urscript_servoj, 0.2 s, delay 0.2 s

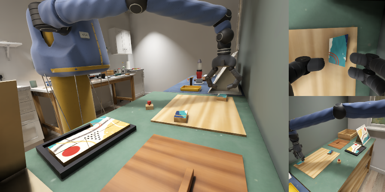R joints 90 -3 -112 40 -74 17 144, 1003 51 73, 2 1 -100, 99 -15 2, 44, tips 0 -34 158, 15 33 161, -15 33 160. Torso joints 727. Camera 929 -769 242, -43 87 -25, 90 42 -7
servoj([1.5785, -0.0459, -1.9591, 0.6941, -1.2950, 0.2915, 2.5086])
rq_move(181)
set_thumb([0.000, -0.034, 0.158])
set_index([0.015, 0.033, 0.161])
set_middle([-0.015, 0.033, 0.160])
set_torso([0.727])

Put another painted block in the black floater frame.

servoj([1.5572, -0.1260, -2.0167, 0.5384, -1.3128, 0.3641, 2.4413])
set_index([0.015, 0.032, 0.160])
set_middle([-0.015, 0.032, 0.160])
